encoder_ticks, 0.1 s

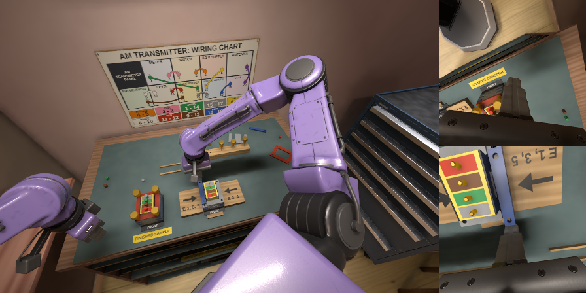R joints 126 48 32 117 -63 -64 100, 437 -250 66, 0 -1 -100, 49 87 -1, 0. L joints 104 37 77 114 -52 -98 38, 430 88 162, 0 0 -100, 91 41 0, 0. Torso joints 764. Base. Head -43 48. Camera 108 -54 663, 49 -46 -74, -68 -73 0
3485,2596,2410,3380,1335,1319,3188,0,3231,2473,2920,3341,1456,938,2485,0,764,0,0,2048,1556,2593

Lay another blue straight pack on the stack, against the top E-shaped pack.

3491,2596,2405,3396,1327,1323,3202,0,3231,2473,2920,3342,1456,938,2485,0,764,0,0,2048,1556,2593
